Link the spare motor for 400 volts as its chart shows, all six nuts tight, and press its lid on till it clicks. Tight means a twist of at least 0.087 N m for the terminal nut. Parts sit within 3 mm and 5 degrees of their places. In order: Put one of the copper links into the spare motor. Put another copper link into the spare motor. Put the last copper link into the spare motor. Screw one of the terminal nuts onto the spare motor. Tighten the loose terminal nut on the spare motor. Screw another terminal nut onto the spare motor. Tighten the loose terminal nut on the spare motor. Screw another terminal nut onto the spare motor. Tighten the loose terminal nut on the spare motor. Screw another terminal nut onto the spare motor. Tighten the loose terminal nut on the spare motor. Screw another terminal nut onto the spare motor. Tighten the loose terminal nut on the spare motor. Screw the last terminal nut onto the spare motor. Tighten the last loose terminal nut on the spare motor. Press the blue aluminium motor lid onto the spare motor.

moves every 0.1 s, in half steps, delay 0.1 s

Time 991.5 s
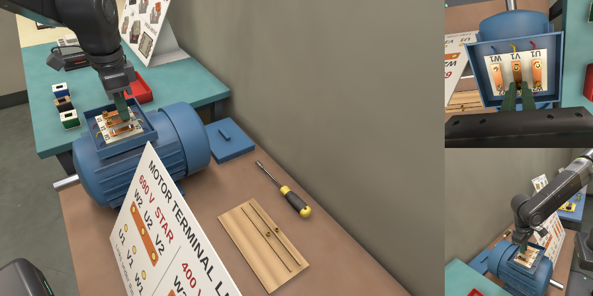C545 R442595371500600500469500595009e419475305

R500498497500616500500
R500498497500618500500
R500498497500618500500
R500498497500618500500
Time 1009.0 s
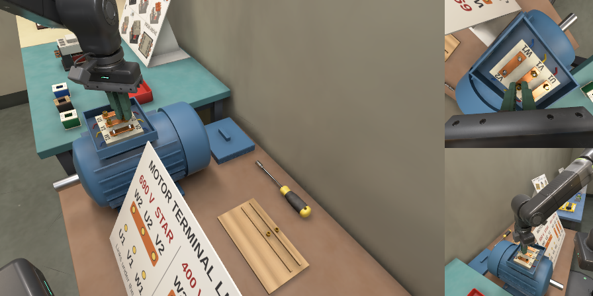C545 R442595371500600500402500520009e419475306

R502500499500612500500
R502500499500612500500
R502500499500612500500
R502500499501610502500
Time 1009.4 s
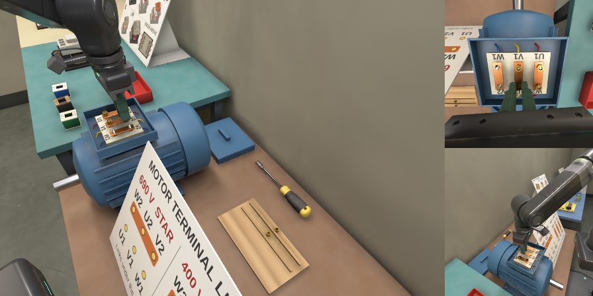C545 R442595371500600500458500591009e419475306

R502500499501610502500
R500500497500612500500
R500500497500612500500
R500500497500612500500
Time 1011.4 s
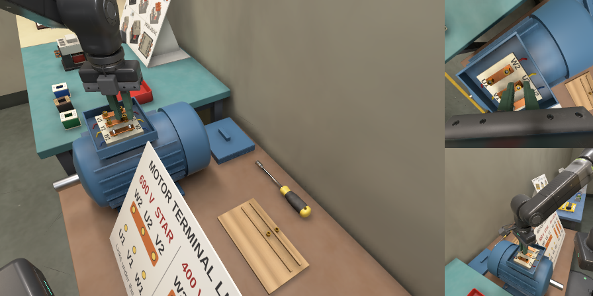C545 R442595371500600500600500508016e419475306

R500496497
R506482495
R515464490
R540448479502486499500
R568444464502470499503
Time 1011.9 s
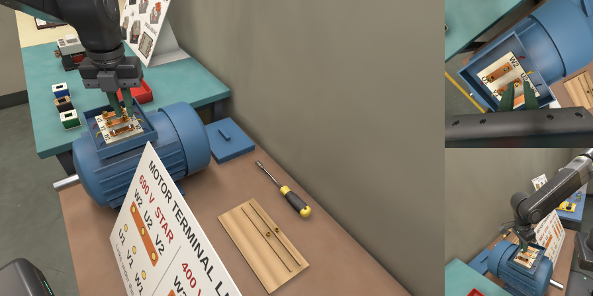C545 R445590370500600500600500509016e420473301

R593460453500456500503
R609484448500444500503
R612510445500434500500
R609530445499424498500
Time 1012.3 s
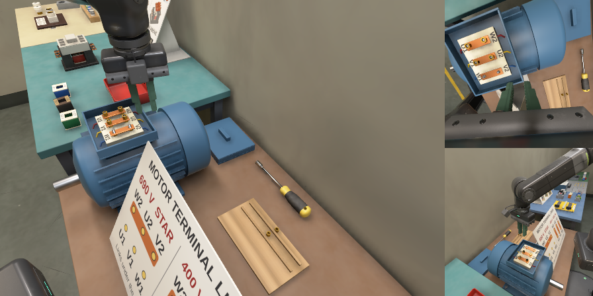C545 R465584361500600501590500544019e428471296

R603546447499416498500
R597554449499412498500
R590560452499410498500
R585564456500410497500
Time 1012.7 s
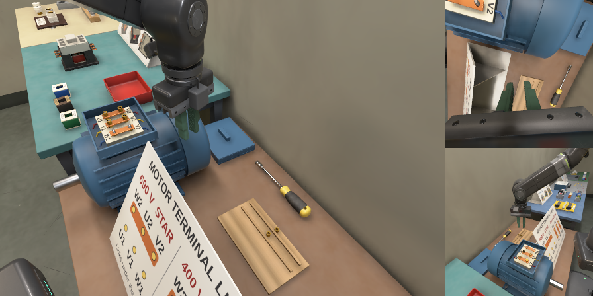C545 R487594350499600500547500588019e440476300

R582568459500410497500
R578570460499410498500
R576574461500410500500
R574578462502410499500
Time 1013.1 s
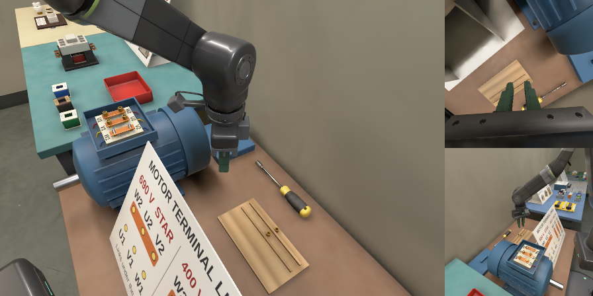C545 R505609342499600500482500598019e456484305

R573584460500412497500
R572590462499414498500
R566598464499422498500
R559600469500432497500
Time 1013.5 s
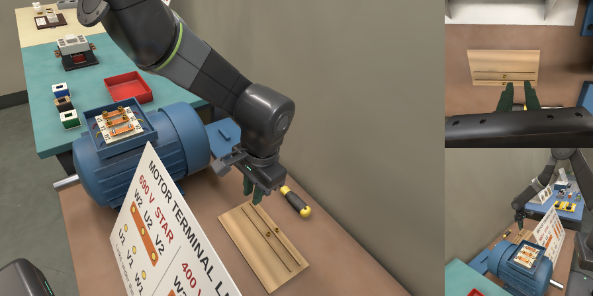C545 R521628334499600500427500568019e473498310

R543588477500448497500
R527570486500466500500
R512548493500482500500
R505530496
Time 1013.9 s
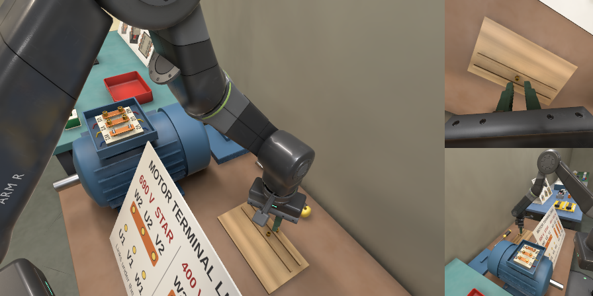C545 R530646330499600500408499540019e483510313

R500516497
R499510498
hold
R498500501
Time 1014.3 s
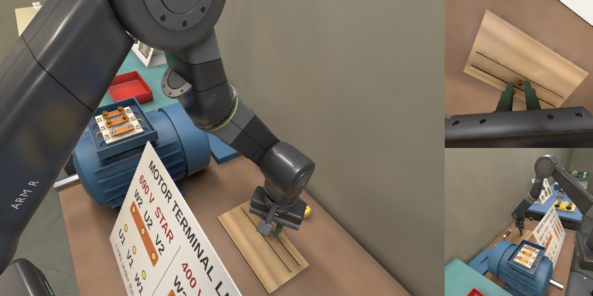C545 R530650329499600500408500539019e485512313

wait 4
R497498500
hold
R497498500
hold
hold
R497510500502504499500
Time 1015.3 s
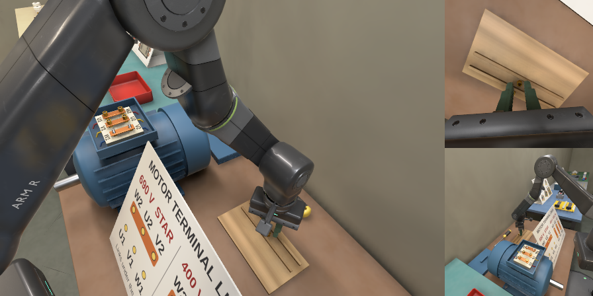C545 R530650329499600500408500539019e484512314

R497518502502508499481
R496514501
hold
hold
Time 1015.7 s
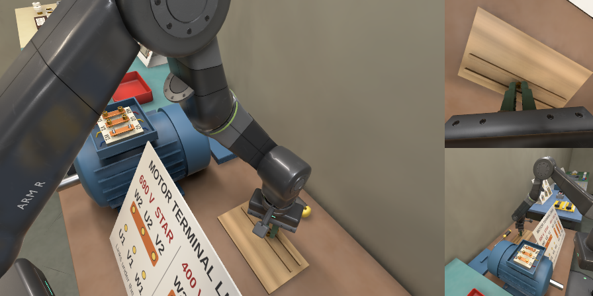C545 R530652330500600500409500542009e485513315

R500496500
R500486500
R499476498
R499476498
